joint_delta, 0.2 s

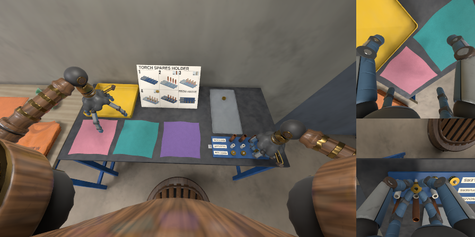R joints 99 80 -124 132 58 -72 -5, 364 -453 67, 0 0 -100, 71 71 0, 24, tips 0 -21 179, 23 0 179, 0 22 179, -20 0 179. L joints 84 67 -95 119 67 -97 125, 528 441 168, 0 0 -100, 0 -100 0, 195, tips 0 110 179, 110 0 179, 0 -110 179, -110 0 179. Torso joints 470. Base. Camera 102 2 848, 51 2 -86, 3 -100 0

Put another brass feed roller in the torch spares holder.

R499490488489486507498485t500510495i485501493m501486493r514499493 B500500500
